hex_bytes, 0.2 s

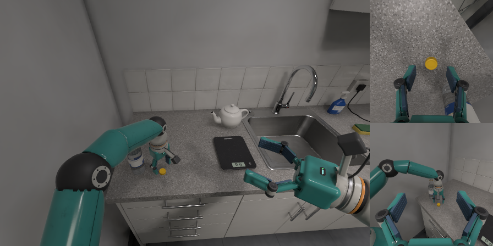R 143 267 219, -82 7 56, 57 2 82, 96. L -103 601 437, 0 100 0, -68 -1 -73, 62. Camera 1561, 0 63 78, 100 0 0

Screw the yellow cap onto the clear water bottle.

8008008008008008000007FD7FC8EF8127ED803802
